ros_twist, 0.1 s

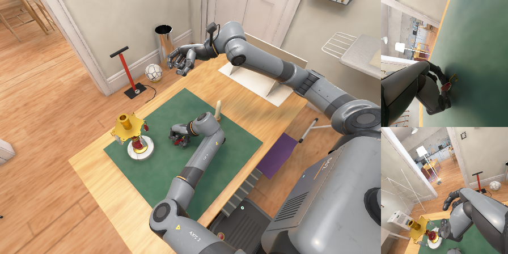R 641 -66 336, 4 87 -50, 98 -13 -16, 10, tips 17 27 108, 26 65 109, 6 43 75, -13 40 66. L 572 25 17, -1 50 -86, -100 1 1, 5, tips 18 -30 107, 25 -59 108, 6 -44 70, -13 -40 62. Camera 240 243 762, 39 -37 -84, -72 -70 -3

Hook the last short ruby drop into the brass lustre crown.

right_twist: {linear: {x: 0.000, y: 0.000, z: 0.000}, angular: {x: 0.00, y: 0.00, z: 0.00}}
right_gripper: {position: 0.010}
right_thumb: {thumb_x: 0.000, thumb_y: 0.000, thumb_z: 0.000}
right_index: {index_x: 0.000, index_y: 0.000, index_z: 0.000}
right_middle: {middle_x: 0.000, middle_y: 0.000, middle_z: 0.000}
right_ring: {ring_x: 0.000, ring_y: 0.000, ring_z: 0.000}
left_twist: {linear: {x: -0.004, y: -0.002, z: 0.034}, angular: {x: 0.00, y: 0.00, z: 0.00}}
left_gripper: {position: 0.000}
left_thumb: {thumb_x: 0.000, thumb_y: 0.000, thumb_z: 0.000}
left_index: {index_x: 0.000, index_y: 0.000, index_z: 0.000}
left_middle: {middle_x: 0.000, middle_y: 0.000, middle_z: -0.010}
left_ring: {ring_x: 0.000, ring_y: 0.000, ring_z: 0.000}
